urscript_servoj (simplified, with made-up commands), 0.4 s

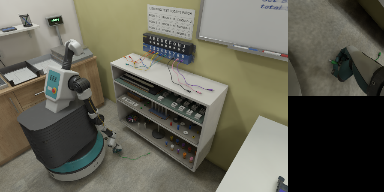R joints 28 9 26 74 -7 -61, 254 -287 1, -26 8 -96, 95 -14 -27, 1, tips 18 34 106, 19 56 107, 6 44 71, -10 40 62, -21 40 56. Torso joints 13. Base. Camera -531 -1212 1549, 67 46 -58, 55 -83 -3
servoj([0.4941, 0.1615, 0.4464, 1.2846, -0.1284, -1.0580])
rq_move(252)
set_thumb([0.018, 0.034, 0.106])
set_index([0.019, 0.056, 0.107])
set_middle([0.006, 0.044, 0.071])
set_ring([-0.010, 0.040, 0.062])
set_little([-0.021, 0.040, 0.056])
set_torso([0.013])
set_base([0.000, 0.000, 0.0000])

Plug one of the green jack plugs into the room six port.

servoj([0.4159, 0.1490, 0.5664, 0.9357, -0.1273, -0.7038])
rq_move(254)
set_thumb([0.019, 0.047, 0.099])
set_index([0.020, 0.044, 0.101])
set_middle([0.007, 0.044, 0.066])
set_ring([-0.010, 0.040, 0.058])
set_little([-0.021, 0.040, 0.053])
set_base([0.000, 0.000, 0.0004])
